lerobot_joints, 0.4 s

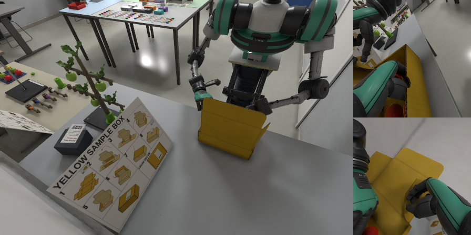R joints 10 28 -16 112 56 -21 -26, 554 -96 928, 63 43 -65, 54 36 76, 6, tips 15 36 125, 24 57 125, 7 57 125, -10 40 66, -22 39 60. L joints 37 20 -43 91 64 -66 -42, 468 -29 799, 3 -12 -99, -17 98 -12, 4, tips 15 -37 124, 24 -57 125, 6 -56 125, -10 -40 66, -22 -39 60. Torso joints 253. Base. Camera 1045 14 1497, -57 -33 -75, -44 90 -6
{"right_j1.pos": 9.8, "right_j2.pos": 28.0, "right_j3.pos": -16.0, "right_j4.pos": 112.2, "right_j5.pos": 55.9, "right_j6.pos": -20.9, "right_j7.pos": -25.7, "right_grip.pos": 6, "right_thumb_x.pos": 15.4, "right_thumb_y.pos": 36.5, "right_thumb_z.pos": 124.6, "right_index_x.pos": 24.3, "right_index_y.pos": 57.3, "right_index_z.pos": 125.3, "right_middle_x.pos": 6.8, "right_middle_y.pos": 57.2, "right_middle_z.pos": 125.3, "right_ring_x.pos": -10.0, "right_ring_y.pos": 40.4, "right_ring_z.pos": 66.0, "right_little_x.pos": -21.5, "right_little_y.pos": 39.3, "right_little_z.pos": 59.7, "left_j1.pos": 37.5, "left_j2.pos": 20.1, "left_j3.pos": -43.4, "left_j4.pos": 91.0, "left_j5.pos": 63.6, "left_j6.pos": -66.3, "left_j7.pos": -42.3, "left_grip.pos": 5, "left_thumb_x.pos": 14.9, "left_thumb_y.pos": -37.1, "left_thumb_z.pos": 124.3, "left_index_x.pos": 23.7, "left_index_y.pos": -56.8, "left_index_z.pos": 125.4, "left_middle_x.pos": 5.9, "left_middle_y.pos": -56.5, "left_middle_z.pos": 125.3, "left_ring_x.pos": -9.6, "left_ring_y.pos": -40.0, "left_ring_z.pos": 66.1, "left_little_x.pos": -21.6, "left_little_y.pos": -39.0, "left_little_z.pos": 59.6, "t1.pos": 253.1, "forward.pos": 0.0, "left.pos": 0.0, "turn_left.pos": 0.0}

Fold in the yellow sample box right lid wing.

{"right_j1.pos": 10.3, "right_j2.pos": 27.9, "right_j3.pos": -16.2, "right_j4.pos": 111.7, "right_j5.pos": 56.0, "right_j6.pos": -21.0, "right_j7.pos": -25.8, "right_grip.pos": 7, "right_thumb_x.pos": 15.4, "right_thumb_y.pos": 36.3, "right_thumb_z.pos": 124.6, "right_index_x.pos": 24.5, "right_index_y.pos": 57.7, "right_index_z.pos": 125.4, "right_middle_x.pos": 5.9, "right_middle_y.pos": 57.3, "right_middle_z.pos": 125.8, "right_ring_x.pos": -10.0, "right_ring_y.pos": 40.4, "right_ring_z.pos": 65.7, "right_little_x.pos": -21.3, "right_little_y.pos": 39.4, "right_little_z.pos": 59.3, "left_j1.pos": 36.7, "left_j2.pos": 19.9, "left_j3.pos": -43.7, "left_j4.pos": 89.3, "left_j5.pos": 63.7, "left_j6.pos": -65.1, "left_j7.pos": -43.8, "left_grip.pos": 17, "left_thumb_x.pos": 13.5, "left_thumb_y.pos": -25.6, "left_thumb_z.pos": 126.3, "left_index_x.pos": 23.7, "left_index_y.pos": -56.8, "left_index_z.pos": 125.4, "left_middle_x.pos": 5.9, "left_middle_y.pos": -56.6, "left_middle_z.pos": 125.4, "left_ring_x.pos": -10.0, "left_ring_y.pos": -39.9, "left_ring_z.pos": 65.9, "left_little_x.pos": -21.4, "left_little_y.pos": -39.4, "left_little_z.pos": 59.5, "t1.pos": 252.4, "forward.pos": -0.1, "left.pos": 0.1, "turn_left.pos": 0.0}
